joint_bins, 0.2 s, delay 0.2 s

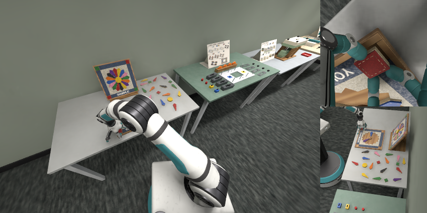R joints -54 49 84 -11 47 39, 448 482 22, 12 -7 -99, 92 39 8, 37, tips 0 -27 132, 104 -34 136, 15 21 133, -15 21 133, -103 -33 138. Torso joints 654. Base. Camera 20 186 797, 66 -4 -75, -5 -100 0

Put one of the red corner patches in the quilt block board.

129 128 127 132 128 124 55 128 128 128 128 128 128 128 128 128 128 128 128 128 128 128 128 128 128 128
